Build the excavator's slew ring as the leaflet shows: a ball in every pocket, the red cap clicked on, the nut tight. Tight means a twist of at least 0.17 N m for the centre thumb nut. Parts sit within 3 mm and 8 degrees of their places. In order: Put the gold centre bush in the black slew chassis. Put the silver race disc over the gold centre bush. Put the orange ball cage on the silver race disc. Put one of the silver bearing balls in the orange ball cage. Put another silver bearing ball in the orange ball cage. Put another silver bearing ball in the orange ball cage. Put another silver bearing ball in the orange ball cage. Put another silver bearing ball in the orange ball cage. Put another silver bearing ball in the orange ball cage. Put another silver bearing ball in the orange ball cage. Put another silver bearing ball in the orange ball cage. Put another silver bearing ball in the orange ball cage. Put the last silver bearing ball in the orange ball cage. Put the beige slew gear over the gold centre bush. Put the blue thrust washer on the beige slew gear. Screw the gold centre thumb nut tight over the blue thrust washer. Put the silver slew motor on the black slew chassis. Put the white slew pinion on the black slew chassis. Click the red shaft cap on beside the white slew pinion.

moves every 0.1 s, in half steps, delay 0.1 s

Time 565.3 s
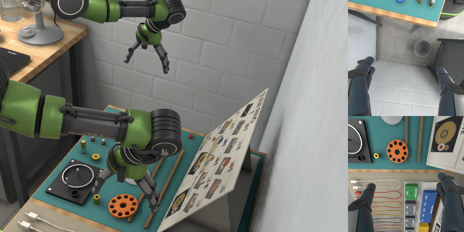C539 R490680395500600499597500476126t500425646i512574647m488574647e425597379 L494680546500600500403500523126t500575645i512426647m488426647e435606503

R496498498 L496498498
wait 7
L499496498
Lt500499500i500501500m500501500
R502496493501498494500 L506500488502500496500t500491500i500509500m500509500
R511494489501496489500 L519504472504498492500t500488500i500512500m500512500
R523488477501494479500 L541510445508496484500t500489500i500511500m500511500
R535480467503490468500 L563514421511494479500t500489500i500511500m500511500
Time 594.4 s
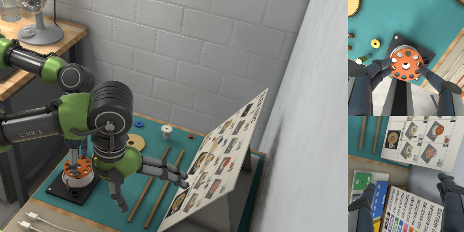C539 R504655378562578504578438505126t500425646i512574647m488574647e399617371 L453696434501600499503499400057t500536645i512462647m488462647e372625481

hold
hold
hold
hold
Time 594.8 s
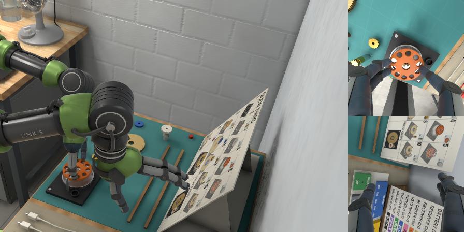C539 R505655378562578504578438505126t500425646i512574647m488574647e399617371 L453699434500600499502499400057t500536645i512462647m488462647e372625480

L497500500503498500500
L500504500503496500500
L502506499
L502506499
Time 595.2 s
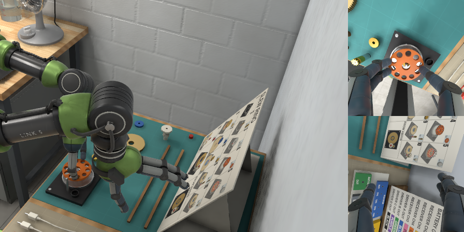C539 R504655378562578504578438505126t500425646i512574647m488574647e399617371 L453699434500600500503500400057t500536645i512462647m488462647e372625481

L500506500500498500500
L500504500
hold
L498500501
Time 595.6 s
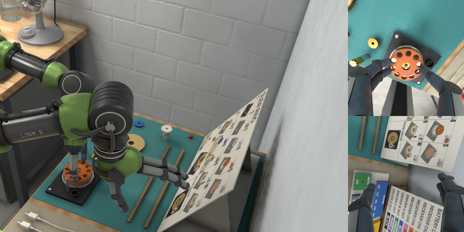C539 R505655378562578504578438505126t500425646i512574647m488574647e399617371 L453700434500600500504500400057t500536645i512462647m488462647e373625480

L496500501
hold
L494500499
L498498497
hold
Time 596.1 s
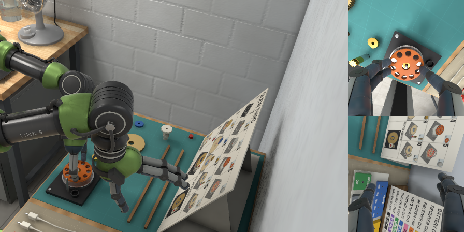C539 R505655378562578504578438505126t500425646i512574647m488574647e399617371 L453700434500600500505500400057t500536645i512462647m488462647e373625480

hold
L498502501
L498508501
L498512501
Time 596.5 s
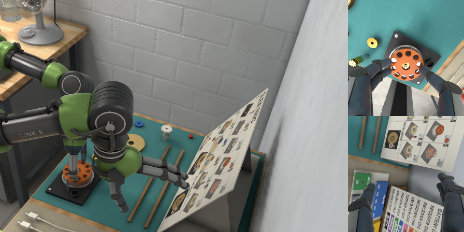C539 R505655378562578504578438505126t500425646i512574647m488574647e399617371 L453700434500600501504501400057t500536645i512462647m488462647e373625480

L500512500
L500512500
L497514500
L497514500
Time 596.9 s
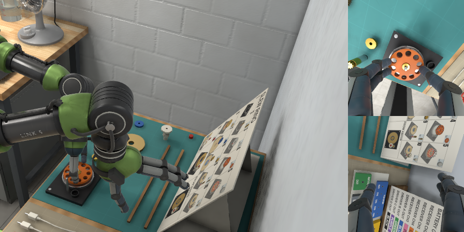C539 R505655378562578504578438505126t500425646i512574647m488574647e399617371 L453702434500600500505500400057t500536645i512462647m488462647e374625480

L497514500
L497510500
hold
hold
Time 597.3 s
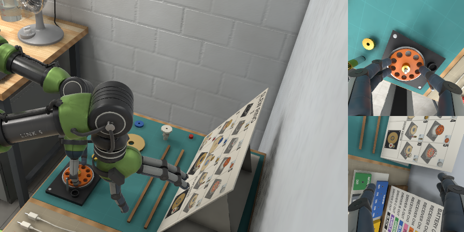C539 R505655378562578504578438505126t500425646i512574647m488574647e399617371 L453705434500600501505501400057t500536645i512462647m488462647e374625480

hold
Lt500491498i500508499m500508499
Lt500497500i500504500m500503500
L498500501t500503500i500499500m500499500
Lt500506500i500497500m500497500
Lt500506500
Lt500506500i500496500m500497500
